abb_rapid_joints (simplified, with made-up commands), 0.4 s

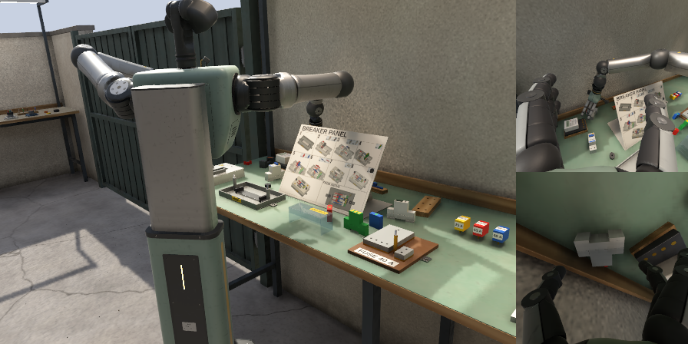R joints 89 47 -100 76 -67 -5 27, 666 -356 88, 25 0 -97, -3 100 0, 112, tips 0 -66 145, 23 103 129, 0 64 147, -23 103 129. L joints 131 51 -132 139 17 -12 -172, 464 -45 460, 39 -92 -7, -92 -38 -6, 126, tips 0 76 145, 23 -74 147, 0 -74 147, -23 -74 147. Torso joints 796. Base. Camera -1229 -495 603, 93 21 -29, 20 -98 -6
T_ROB_R: MoveAbsJ [88.9,46.9,-99.6,75.8,-66.8,-5.1,26.9], v10, fine, tool0;
T_ROB_R: g_MoveTo 111.9;
T_ROB_R: Set_thumb [0.0,-65.9,144.8];
T_ROB_R: Set_index [23.0,102.9,128.7];
T_ROB_R: Set_middle [0.0,63.7,146.5];
T_ROB_R: Set_ring [-23.0,102.9,128.7];
T_ROB_L: MoveAbsJ [131.0,51.0,-132.1,138.7,17.2,-12.4,-172.2], v10, fine, tool0;
T_ROB_L: g_MoveTo 126.1;
T_ROB_L: Set_thumb [0.0,75.8,144.9];
T_ROB_L: Set_index [23.0,-74.1,146.5];
T_ROB_L: Set_middle [0.0,-74.1,146.5];
T_ROB_L: Set_ring [-23.0,-74.1,146.5];
Set_torso [796.4];
Set_base [0.0,0.0,0.0];

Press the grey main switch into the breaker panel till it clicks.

T_ROB_R: MoveAbsJ [87.7,46.8,-99.8,75.1,-65.4,-5.4,26.2], v20, fine, tool0;
T_ROB_R: g_MoveTo 107.4;
T_ROB_R: Set_thumb [0.0,-61.9,144.8];
T_ROB_R: Set_index [23.0,103.3,128.2];
T_ROB_R: Set_middle [0.0,59.7,146.5];
T_ROB_R: Set_ring [-23.0,103.3,128.2];
Set_base [0.0,0.1,0.0];
